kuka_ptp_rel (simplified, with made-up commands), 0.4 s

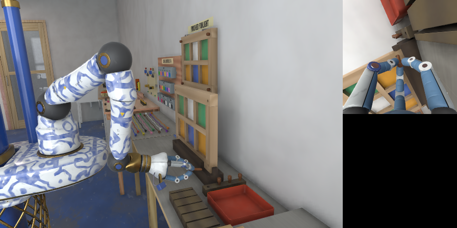R joints 46 58 4 136 -39 -83 -138, 499 -186 882, 96 -4 -27, -13 80 -58, 8, tips 0 -11 146, 11 6 146, -10 6 146. Torso joints 565. Base. Camera 231 -914 1263, 27 94 -22, 96 -29 -4

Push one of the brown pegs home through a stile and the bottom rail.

PTP_REL {A1 -0.76, A2 6.06, A3 -2.17, A4 -6.78, A5 -7.79, A6 -6.47, A7 -5.34}
GRIP(0.0)
